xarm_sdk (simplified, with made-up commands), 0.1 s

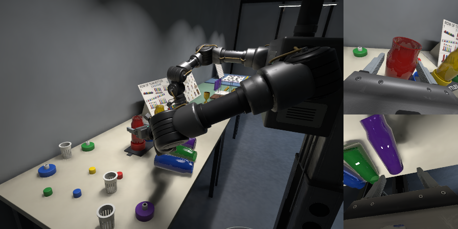R 464 -149 124, -38 3 -93, -8 -100 -1, 84. L 697 1 124, 89 -43 -14, -43 -90 1, 84. Base. Camera 219 799 537, 32 -88 -34, -93 -35 4
right.set_servo_cartesian([464.1, -149.2, 123.6, -179.7, 22.2, -4.5])
right.set_gripper_position(652)
left.set_servo_cartesian([697.3, 1.4, 124.4, 177.7, -81.9, -23.4])
left.set_gripper_position(652)
base.move(0.0, 0.0, 0.0)

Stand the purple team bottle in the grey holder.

right.set_servo_cartesian([470.1, -146.6, 121.5, -179.7, 22.2, -4.2])
left.set_servo_cartesian([688.9, 5.7, 125.6, 177.7, -81.9, -23.4])
base.move(-0.1, 0.0, 0.0)
